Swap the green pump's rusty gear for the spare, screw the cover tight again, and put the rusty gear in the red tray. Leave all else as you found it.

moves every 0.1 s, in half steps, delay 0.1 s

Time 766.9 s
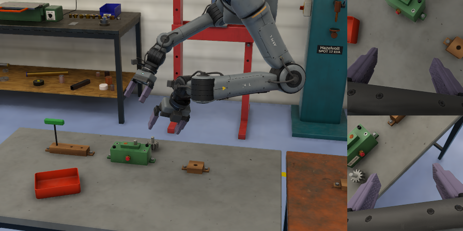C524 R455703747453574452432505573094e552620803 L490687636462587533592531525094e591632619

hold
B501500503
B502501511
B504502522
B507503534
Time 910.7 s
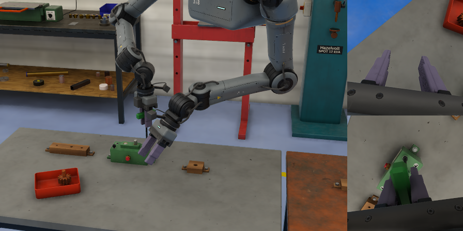C524 R472704682500600500558500418022e447612750 L475699605443577473458500591052e591639641

R500498500500426500500
R499498502500404500500e481484489
R500498500500396500500
R498500499500394500500
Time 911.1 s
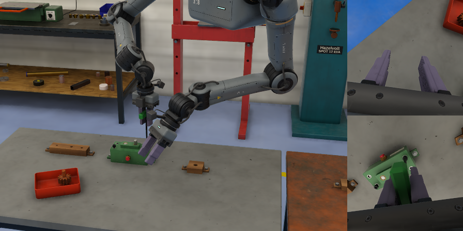C524 R472703682500600500591500459022e445610748 L475700605443578473458500591052e591639641

R500500500500394500500
R500500500500394500500
R500500500500394500500
R500498500500394500500e483484485
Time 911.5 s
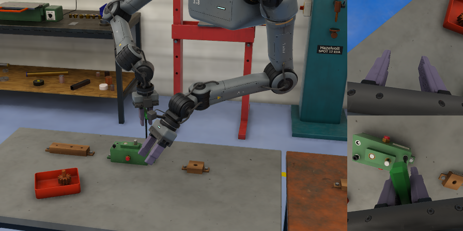C524 R472704682500600500592500538022e442608746 L475699605443577473458500591052e591639641

R500498500500396500500
R498498499500396500500
R501500498500394500500
R501500498500394500500e483484485
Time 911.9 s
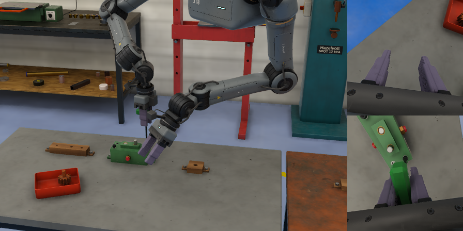C524 R472703682500600500536500593022e438605743 L475699605443577473458500591052e591639641

R500500500500394500500
R500498500500394500500
R500498500500394500500
R500498500500394500500
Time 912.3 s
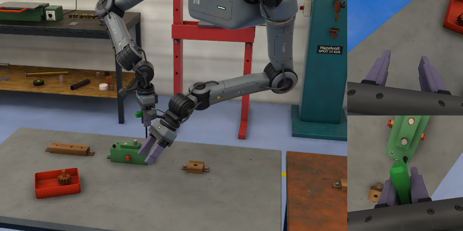C524 R472704682500600500456500590022e435602740 L475699605443577473458500591052e591639641

R500500500500394500500
R500500500500394500500e483482481
R500498500500394500500
R500498500501396498500
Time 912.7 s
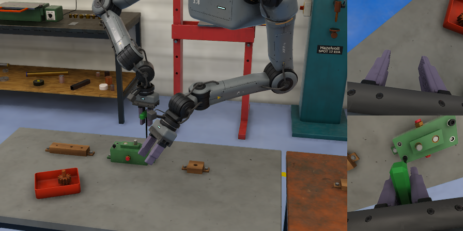C524 R472704682500600500404500530022e432599736 L475700605443577473458500591052e591639641

R502500501501396498500
R500500500500394500500
R499500502500394500500e486480477
R500498500500398500500
